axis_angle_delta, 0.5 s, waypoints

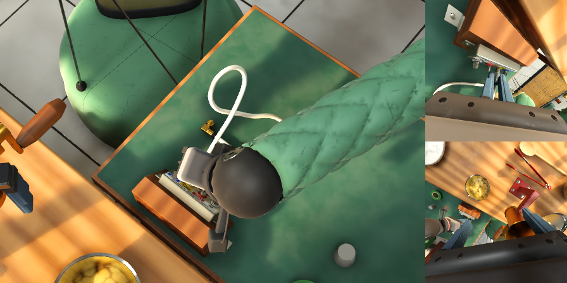R 759 -118 1107, 0 0 -100, 0 -100 0, 110. L 634 116 818, -42 -32 -85, -29 -84 46, 10. Camera 1021 157 1812, -40 -1 -92, 8 100 -5

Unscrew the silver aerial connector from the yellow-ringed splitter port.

right position: 0.0 -0.1 0.0; rotation: 0.90 -0.40 -0.16 0.1
left position: 0.0 0.2 0.0; rotation: -0.51 0.55 0.66 23.0; gripper: 0.0
